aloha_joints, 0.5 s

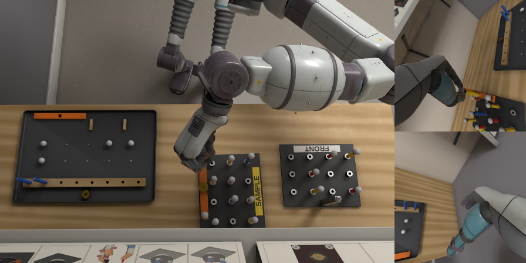R joints 119 65 -43 99 -112 103 -146, 735 -474 316, 0 0 -100, 98 -20 0, 119, tips 21 -14 152, 30 130 154, 6 130 155. L joints 147 58 -84 126 68 -83 33, 689 204 260, 29 33 -90, -88 47 -11, 3, tips 20 -41 153, 24 -73 155, 9 -55 79. Torso joints 286. Camera 854 236 1154, -26 -7 -96, -29 96 0
[2.558, 1.011, -1.459, 2.195, 1.186, -1.452, 0.578, 0.03, 0.020, -0.041, 0.153, 0.024, -0.073, 0.155, 0.009, -0.055, 0.079, 2.083, 1.126, -0.743, 1.735, -1.960, 1.790, -2.544, 1.00, 0.021, -0.014, 0.152, 0.030, 0.130, 0.154, 0.006, 0.130, 0.155, 0.286]

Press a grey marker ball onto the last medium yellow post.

[2.560, 1.309, -1.450, 2.264, 1.259, -1.355, 0.359, 0.00, 0.022, -0.054, 0.149, 0.026, -0.061, 0.151, 0.009, -0.055, 0.079, 2.082, 1.126, -0.744, 1.734, -1.961, 1.790, -2.545, 1.00, 0.021, -0.014, 0.152, 0.030, 0.130, 0.154, 0.006, 0.130, 0.155, 0.287]
